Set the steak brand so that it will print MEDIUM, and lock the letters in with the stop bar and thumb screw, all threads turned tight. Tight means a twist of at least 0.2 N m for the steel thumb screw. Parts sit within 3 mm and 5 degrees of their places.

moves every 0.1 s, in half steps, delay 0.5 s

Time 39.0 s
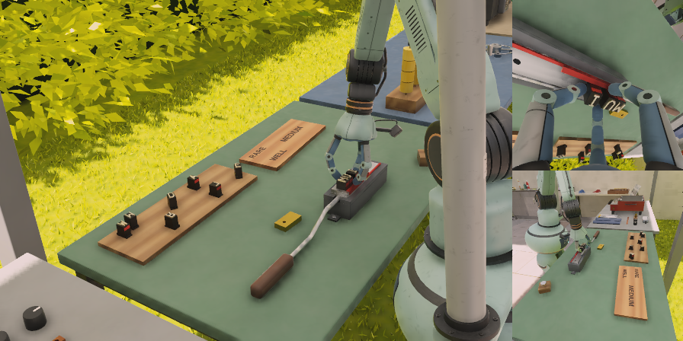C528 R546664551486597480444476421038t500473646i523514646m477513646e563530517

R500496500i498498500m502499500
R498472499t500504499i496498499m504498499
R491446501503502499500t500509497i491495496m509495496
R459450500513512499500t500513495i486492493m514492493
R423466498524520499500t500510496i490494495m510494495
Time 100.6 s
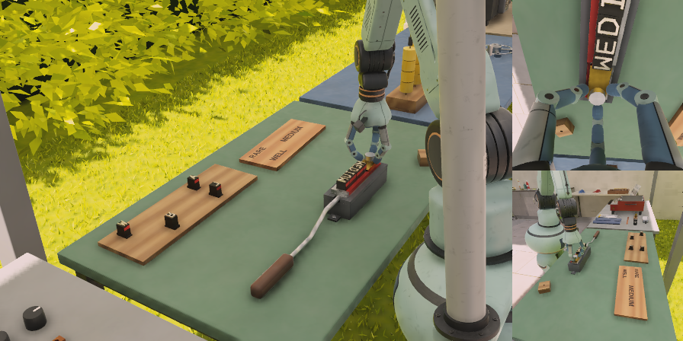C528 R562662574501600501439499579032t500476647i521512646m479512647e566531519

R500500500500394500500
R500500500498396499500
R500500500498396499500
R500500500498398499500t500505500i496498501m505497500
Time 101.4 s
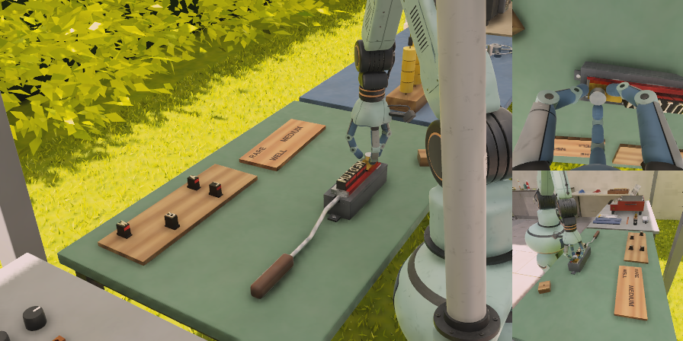C528 R562662574501600501421501439032t500476647i521512646m479512647e566531519

R500500500500496500500t500509495i487491493m512494493
Rt500510494i485490491m514492491
R500500500500508500500
R500500500500546500500m514494493
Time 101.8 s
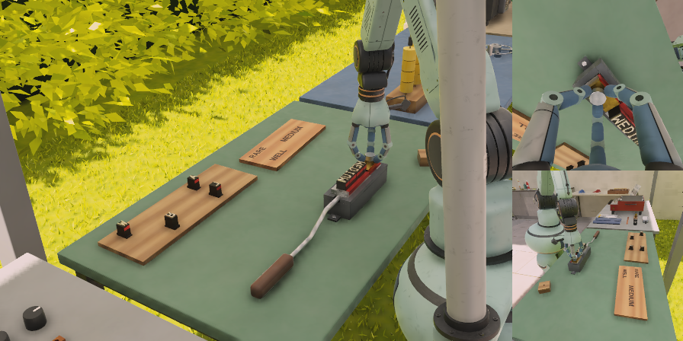C528 R562662574501600501481502402023t500481647i517511648m483510647e566531519

R500498500502588501500i486491493
R500498500502608501500i486492493
R500498500502612501500t500511495i485492492m513492493
R500498500502610501500t500512495i483491491m515491492
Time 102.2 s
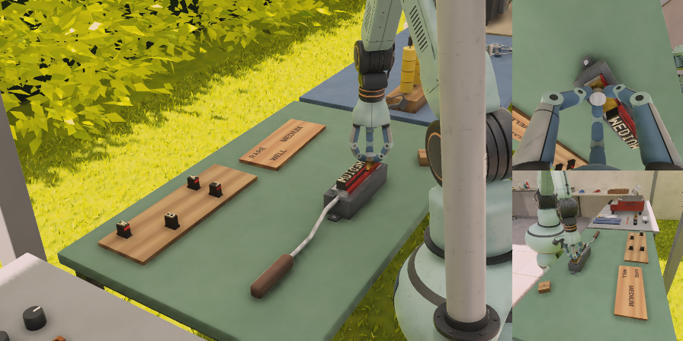C528 R562662574501600501485502401020t500482646i516510647m484508646e566531519

R500498500502610501500t500514493i481490489m517490490
R500500500501612503500i480490488m518489489
R500500500501610503500i480490489
R500498500502612501500
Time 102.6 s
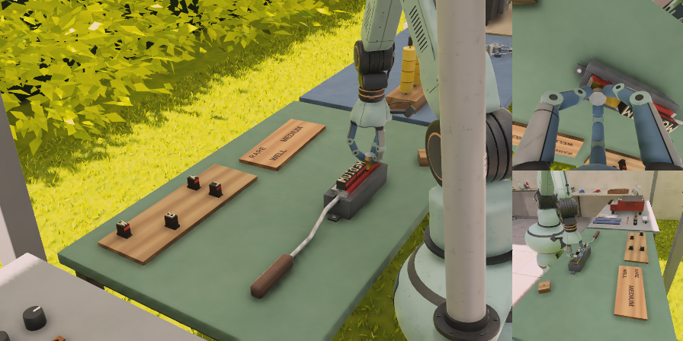C528 R562662574501600501428502430020t500482646i516508647m485509646e566531519

R500498500502610501500
R500498500502612501500
R500498500502612501500
R500498500502612501500
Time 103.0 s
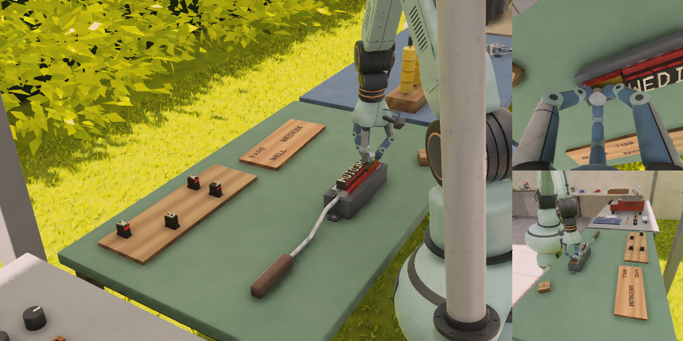C528 R562663574501600501400500505020t500482646i516508646m485509646e566531520

R500498500502612501500
R500498500502612501500
R500498500502610501500
R500498500502614501500
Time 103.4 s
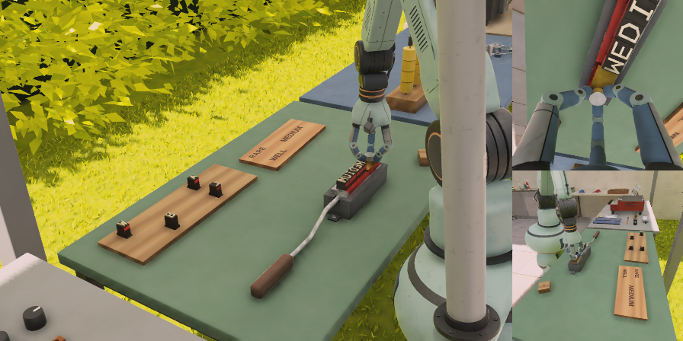C528 R562663574501600501436500577020t500482646i516508646m485509646e566531520

R500498500502614501500
R499498502502612501500
R499498502502610501500
R500498500502610501500t500514493i480491489
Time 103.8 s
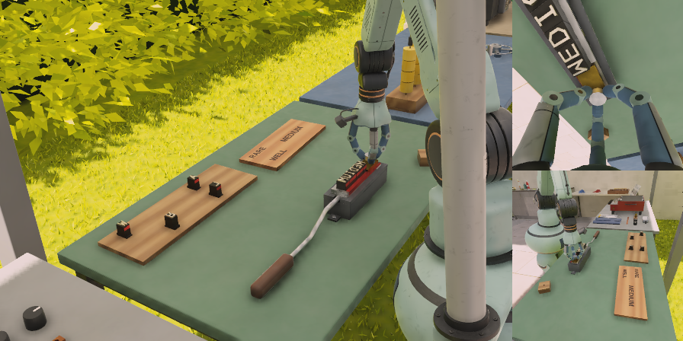C528 R562663574501600501513499599020t500482646i516508646m485509646e566531520

R500498500502612501500
R500498500502610501500
R500498500502612501500
R500498500502614501500
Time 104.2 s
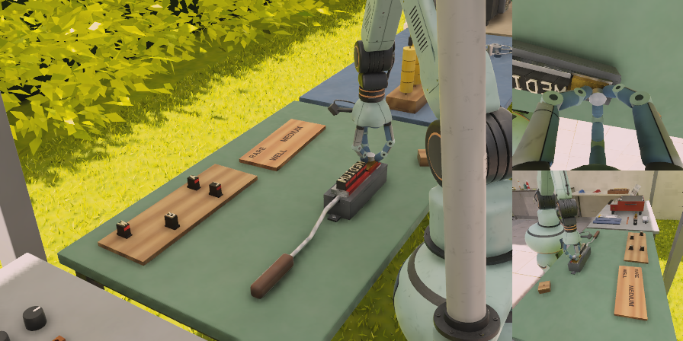C528 R562663574501600501582499557020t500482646i516508646m485509646e566531520

R500498500502612501500t500511495i485493492m514492492
R500498500502610501500t500504499i495498498m505497498
R500498500502604501500t500499500i501500500m499500500
R500500500500572500500t500497500i503501500m497501500
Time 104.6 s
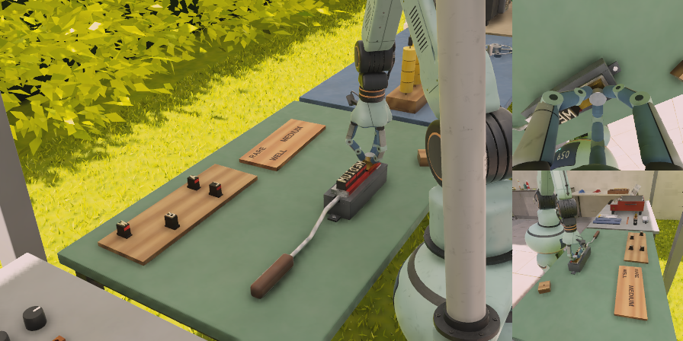C528 R562663574500600501598500478020t500482646i516509646m485509646e566531520

R500500500500526500500t500496500i503502500m497502500
R500500500500468500500
R500500500499420497500t500499500i502502500m498501500
R500500500499398497500t500499500
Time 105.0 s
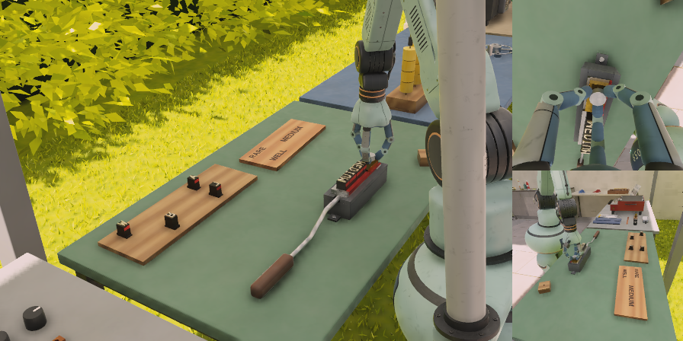C528 R562663574500600502549501413021t500482646i517509647m484509647e566531520

R500500500498396499500t500499500
R500500500498396499500m499500500
R500500500498394499500t500499500
R500500500498394499500
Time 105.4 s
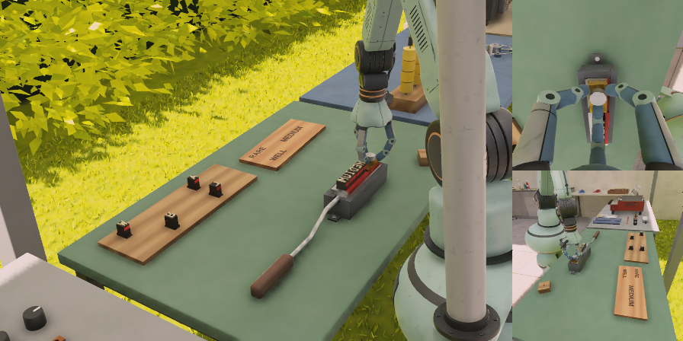C528 R562662574500600502548501412029t500478646i520511647m481511647e566531519

R500500500498394499500
R500500500498396499500
R500500500498394499500
R500500500498394499500
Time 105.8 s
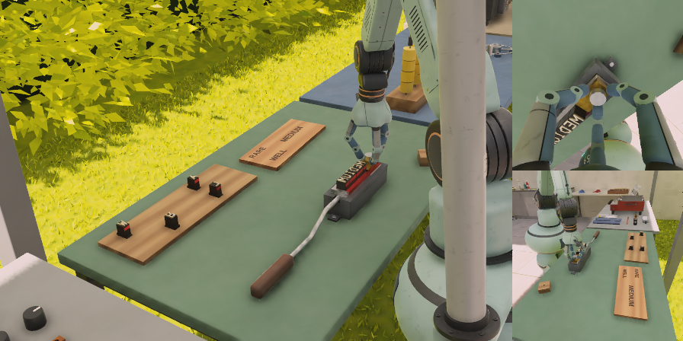C528 R562662574501600502595500470031t500477646i521512647m480512647e566531519

R500500500498396499500
R500500500498394499500
R500500500500396500500
R500500500500396500500
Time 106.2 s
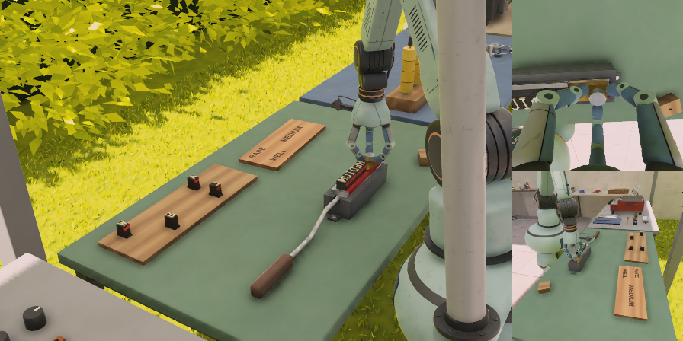C528 R562662574501600501589499546031t500476646i521512647m480512647e566531520

R500500500498396499500
R500500500498394499500
R500500500499394497500
R500500500499398497500
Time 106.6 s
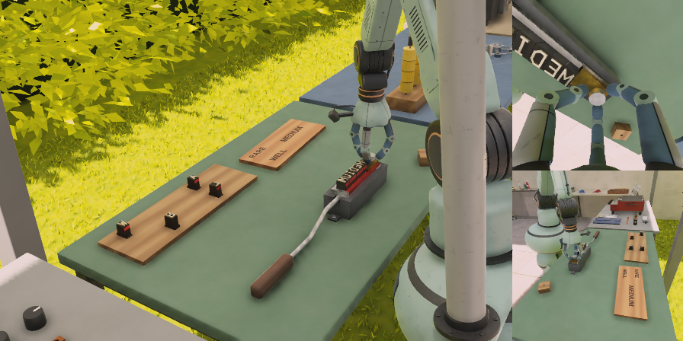C528 R562662574501600501530499595031t500476646i521512647m480512647e566531520

R500500500498394499500
R500500500498394499500
R500500500498396499500
R500500500498394499500
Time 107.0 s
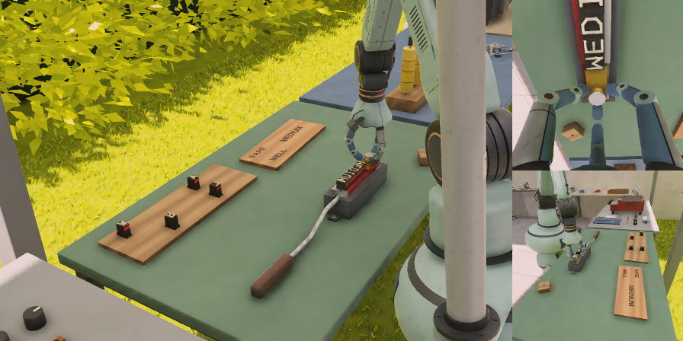C528 R562662574500600502455499589031t500476646i521512647m480512647e566531520

R500500500498394499500
R500500500501396498500
R500500500501394498500
R500500500498396499500
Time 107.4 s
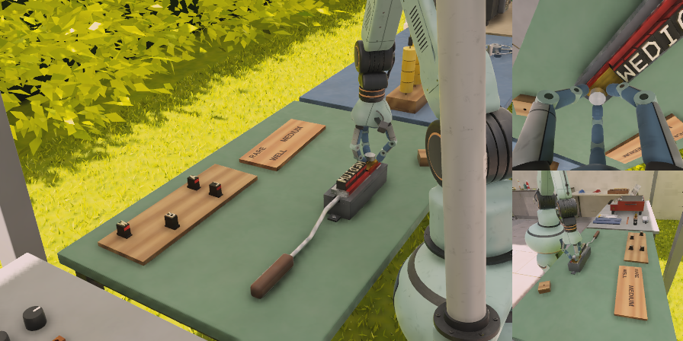C528 R562662574501600501405500532031t500476646i521512647m480512647e566531520

R500500500498396499500t500504500i495497500m504498500
R500500500498396499500
R500500500498404499500t500504500m504498500
R500500500500440500500t500504500m505498500
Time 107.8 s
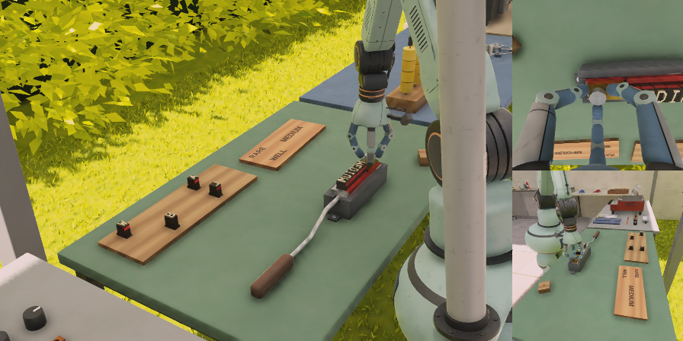C528 R562662574501600502411502455031t500476646i521512647m480512647e566531519

R500500500500478500500t500505500i500499499m505497500
Rt500504498i492495496m507496497
Rt500508496i486491493m512493493
R500500500500508500500t500509495i485491492m514493492
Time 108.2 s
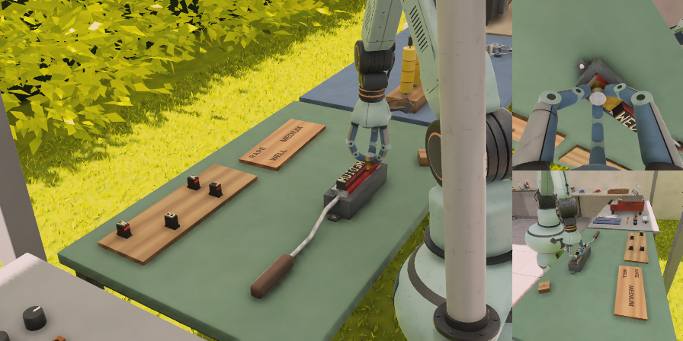C528 R562662574501600501468501405024t500480646i517510647m482510647e566531520

R500500500502546501500i486492493
R500500500502588501500
R500500500502608501500m512493493
R500500500502612501500t500511495i484493492m514492492
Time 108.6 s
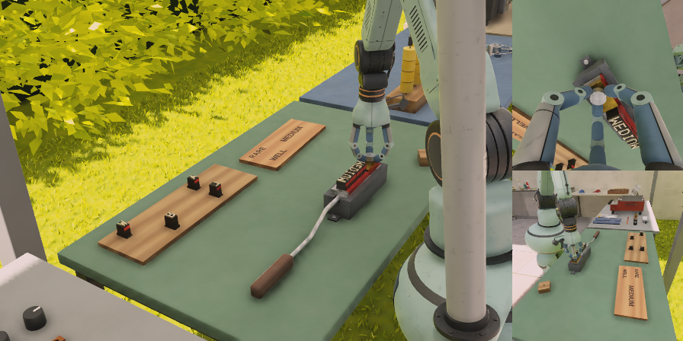C528 R562662574500600501485501401021t500481647i517510647m484509647e566531520

R500500500502612501500t500512494i482492490m516491490
R500500500500610500500t500514493i480491489m518490489
R500500500501612503500
R500500500501610503500
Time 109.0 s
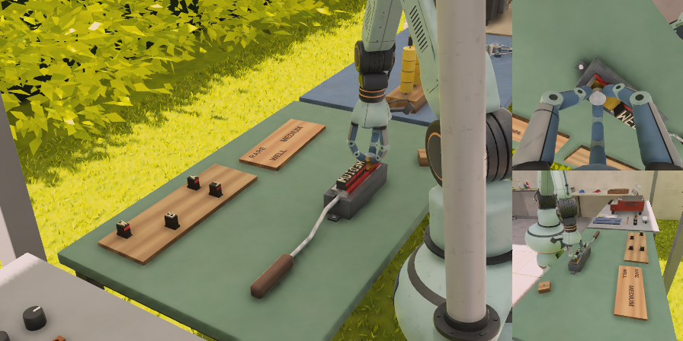C528 R562663574500600502445502416020t500482646i516509646m485509647e566531519

R500498500502612501500
R500498500502610501500
R500500500502610501500
R500500500502610501500
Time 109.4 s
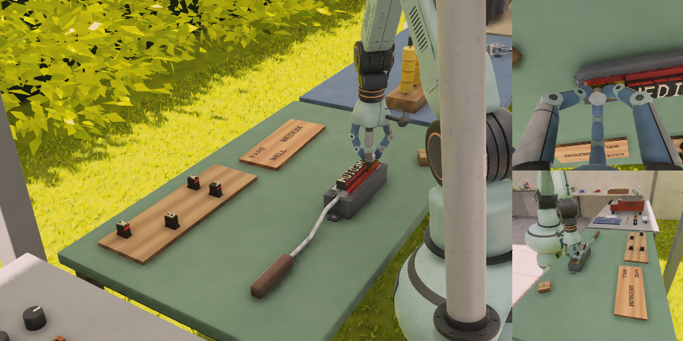C528 R562663574501600501401501485020t500482646i516509646m485509646e566531520

R500498500502614501500
R500500500501612503500
R500500500501612503500
R500498500502612501500
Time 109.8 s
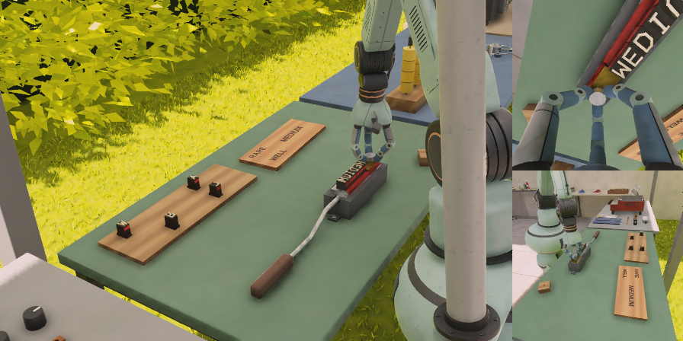C528 R562663574501600502421500562020t500482646i516509646m485509646e566531520

R499500502502612501500
R499500502502612501500
R500498500502612501500
R500500500502612501500
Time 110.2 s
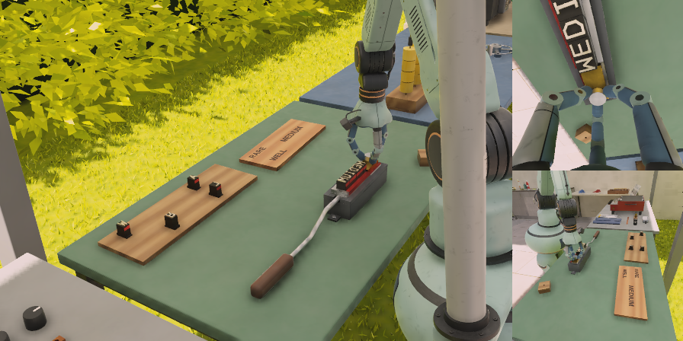C528 R562663574500600501493499600020t500482646i516509646m485509646e566531520

R499500502502614501500
R499498502502612501500i481492490m518489489
R500498500502610501500
R500500500502612501500
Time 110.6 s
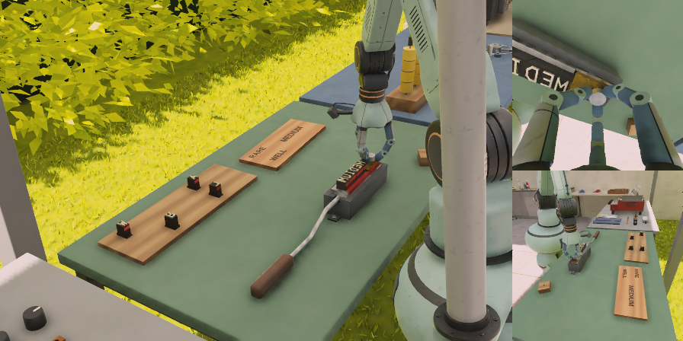C528 R562663574501600501569499572020t500482646i516509646m485509646e566531520

R500500500502610501500
R500498500502610501500t500510495i486493493m514492492
R500500500502612501500t500503499i495498498m505497498
R500500500502606501500t500499500i501500500m499500500
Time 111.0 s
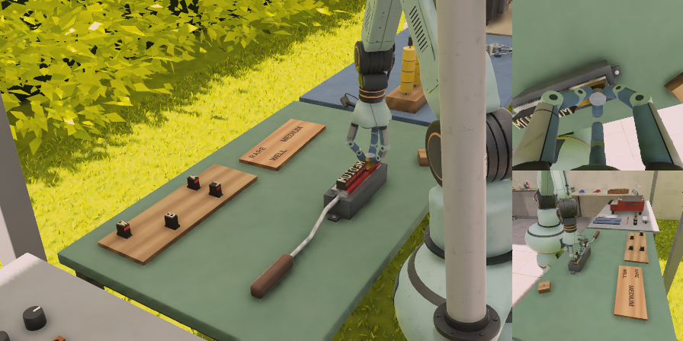C528 R562663574501600501600499497020t500482646i515509646m484509646e566531520

R500500500500572500500t500497500i503502500m497501500
R500500500500524500500t500496500i503502500m497502500
R500500500500468500500m498501500
R500500500498420499500t500499500m498501500
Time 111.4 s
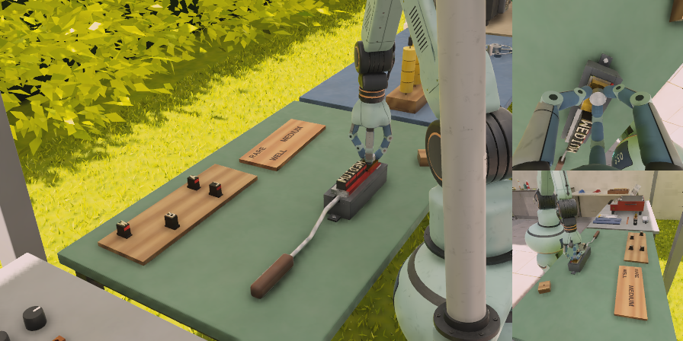C528 R562663574501600502566501425020t500482646i516509646m484509646e566531520

R500500500498400499500t500499500i501501500m498501500
R500500500498396499500
R500500500498394499500m499501500
R500500500498394499500t500499500i501500500
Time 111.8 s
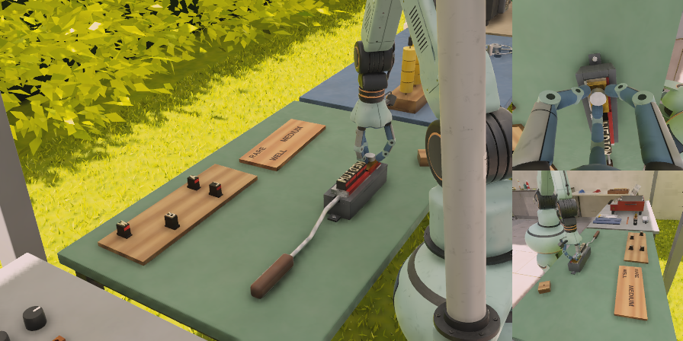C528 R562663574501600502533501406027t500478646i519511646m481510647e566531520

R500500500500394500500
R500500500500396500500
R500500500498398499500
R500500500498394499500
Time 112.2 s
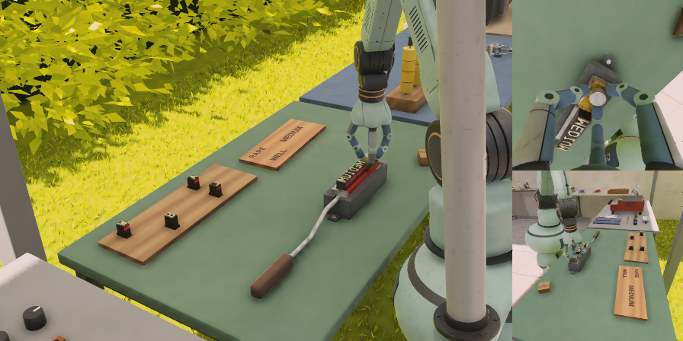C528 R562663574501600501588500452030t500477646i520512647m479511647e566531520

R500500500498394499500
R500500500498396499500
R500500500498394499500
R500500500498394499500
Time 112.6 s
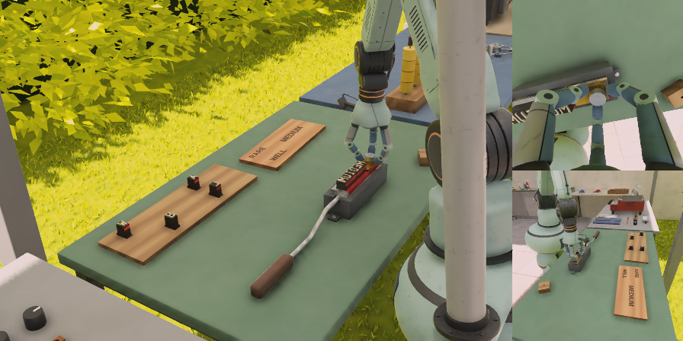C528 R562663574501600502596499527032t500476646i521512647m479512647e566531520

R500500500500398500500
R500500500500396500500
R500500500499396497500
R500500500499396497500
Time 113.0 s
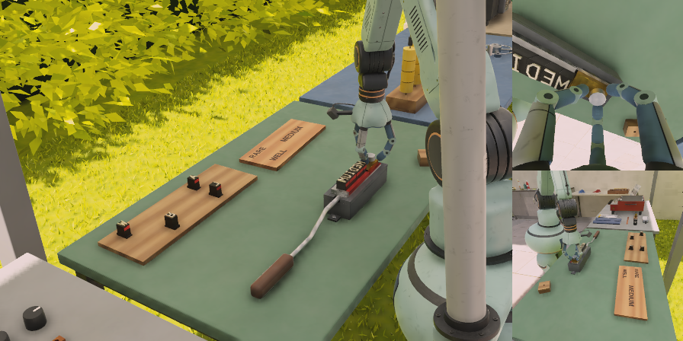C528 R562663574501600501548499588032t500476646i521512647m479512647e566531520

R500500500498394499500
R500500500498394499500t500505501i496498500m505497500
R500500500498394499500t500509501
R500500500498404499500t500504500i496498500
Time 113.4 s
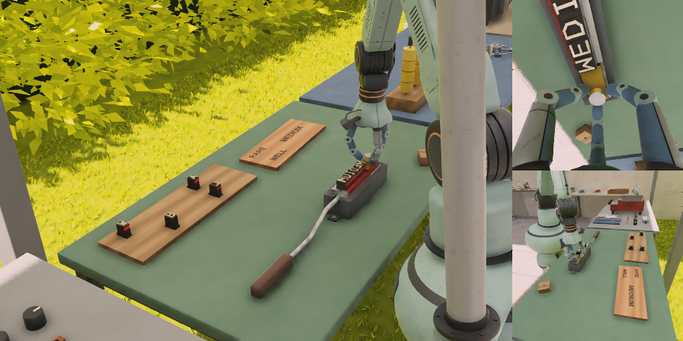C528 R562663574500600502474499596032t500476646i521512647m479512647e566531520

R500500500500440500500t500500499i496497500m505497500
Ri496497500m501500500
R500500500500496500500t500506498i496498498m505498498
Rt500512496i490494494m512495494
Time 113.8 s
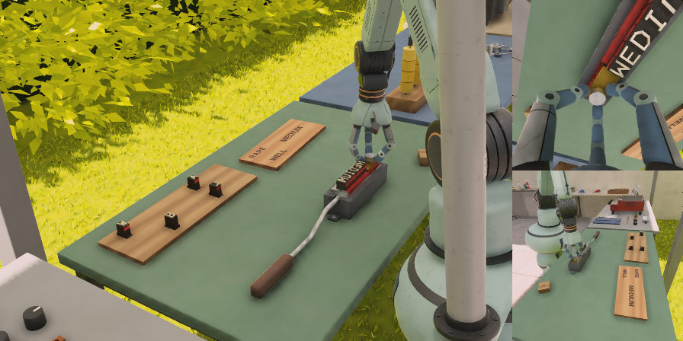C528 R562663574501600501413500549027t500479647i519511647m481511647e566531520

Rt500514495i487492492m515493492
R500500500500508500500t500514494i485490491m517491490
R498500499500542500500t500519491i478486486m523487485
R498500499502578501500t500519490i477486485m524486484
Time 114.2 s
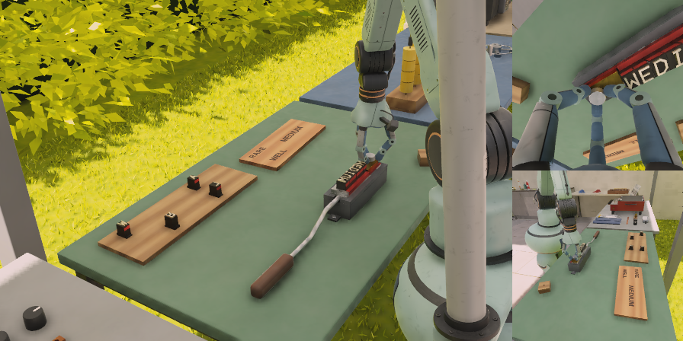C528 R562663574500600501401500515023t500480647i516509647m483509648e566531520

R498500499502598501500t500521489i475485483m525485483
R500500500502602501500t500523487i473484480m528484480
R500500500502600501500t500526485i470482477m530483477
R499500502502602501500t500527484i469481475m531482475
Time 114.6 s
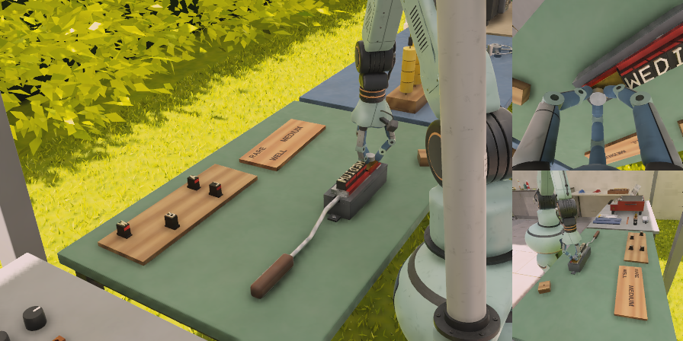C528 R562663574500600501402500520020t500483646i516509646m485509646e566531520

R499498502501602503500
R499498502501602503500
R499498502502600501500
R499498502502602501500
